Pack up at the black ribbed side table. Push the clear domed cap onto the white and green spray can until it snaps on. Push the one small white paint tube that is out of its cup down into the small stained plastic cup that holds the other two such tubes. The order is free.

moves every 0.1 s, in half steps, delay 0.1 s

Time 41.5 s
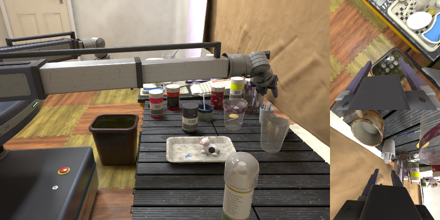C524 R599581460549563560420505560036e543541417 L425599568521593529580500440080e397541530

R500460500e504456505 L500456500e505456506
R500476500e502474503 L500474500e504474505
hold
hold
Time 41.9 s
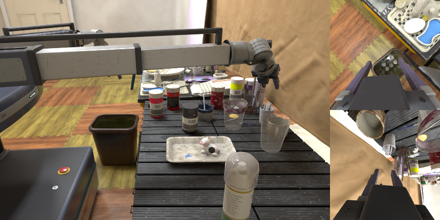C524 R599573460548564559420505560036e544532418 L425591568520594528580500441080e398532531

hold
hold
hold
hold
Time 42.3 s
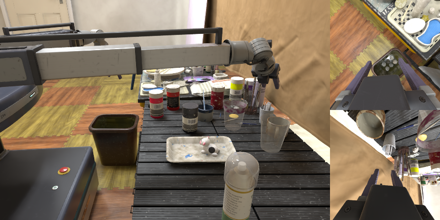C524 R599573460548564559420505560036e544533418 L425592568520594527580500441080e398533531

hold
hold
hold
hold
